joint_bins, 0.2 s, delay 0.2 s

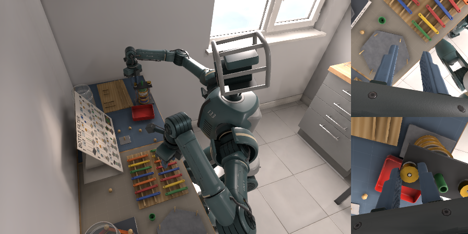R joints 95 57 -85 70 -90 100 55, 528 -427 173, 0 0 -100, -66 -75 0, 24. L joints 136 73 -90 121 -55 109 16, 303 287 340, 13 -11 -98, -65 -76 0, 32. Torso joints 334. Base. Camera 296 734 979, -2 -72 -69, -100 2 2

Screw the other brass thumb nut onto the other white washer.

127 126 129 126 127 130 202 0 128 128 128 128 128 128 128 75 128 128 128 128
